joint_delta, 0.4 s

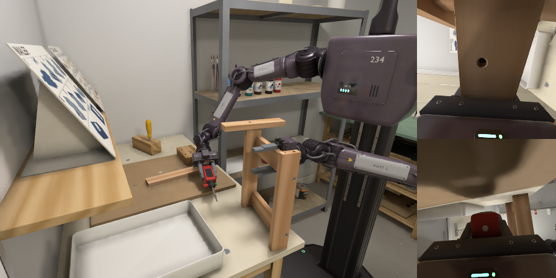R joints 57 68 -120 66 33 54 -106, 475 -371 76, 42 81 -41, -88 47 3, 42. L joints 16 12 -74 103 53 -19 97, 500 -106 259, 94 -35 -2, -2 1 -100, 59. Torso joints 818. Base. Camera 1003 311 574, -57 -74 -36, -79 61 -1

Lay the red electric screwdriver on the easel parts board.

R392440574400560523517490 L497501496492503505498490 B500500500
